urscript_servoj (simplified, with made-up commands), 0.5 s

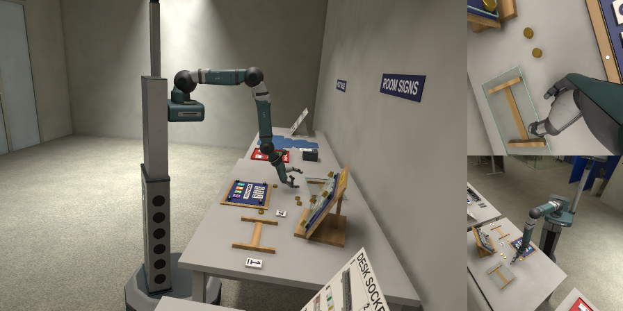R joints 29 77 94 -31 151, 592 -296 60, 94 -20 -28, -32 -26 -91, 40, tips 15 9 124, 15 84 125, 6 43 74. Torso joints 887. Base. Camera -297 -1550 606, 37 89 -28, 93 -37 5
servoj([0.5120, 1.3405, 1.6432, -0.5345, 2.6413])
rq_move(150)
set_thumb([0.015, 0.009, 0.124])
set_index([0.015, 0.084, 0.125])
set_middle([0.006, 0.043, 0.074])
set_torso([0.887])
set_base([0.000, 0.000, 0.0000])

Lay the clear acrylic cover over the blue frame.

servoj([0.4568, 1.3620, 1.5453, -0.4650, 2.9910])
set_base([0.000, 0.000, -0.0001])
